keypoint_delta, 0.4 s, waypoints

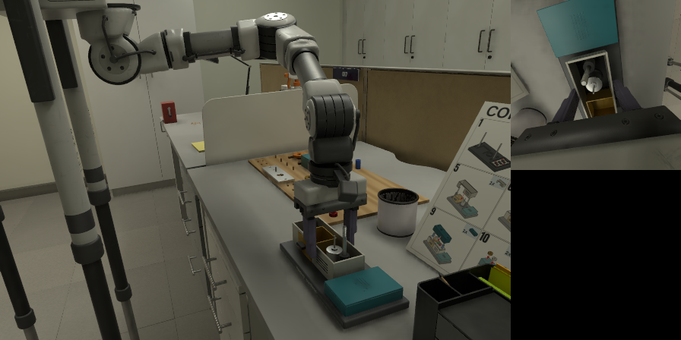R 107 330 540, 0 100 -1, -95 0 -32, 62. Base. Camera 382, -2 32 95, 100 7 0

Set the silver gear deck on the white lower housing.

R500497500509500503491500497 B500500500
